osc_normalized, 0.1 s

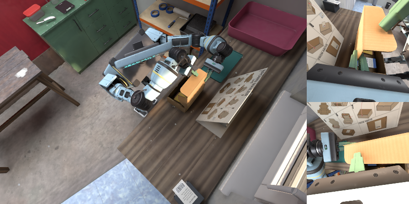R 551 65 1067, 47 29 -83, 4 -95 -31, 0. L 600 109 993, -7 -84 -53, -99 10 -3, 6. Base. Camera 722 -455 1841, -33 27 -91, 80 58 -12

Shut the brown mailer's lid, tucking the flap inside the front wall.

[-0.007, 0.001, -0.012, 0.000, 0.000, 0.000, 0.99, 0.000, 0.000, 0.000, 0.000, 0.000, 0.000, 1.00, 0.000, 0.000, 0.000]
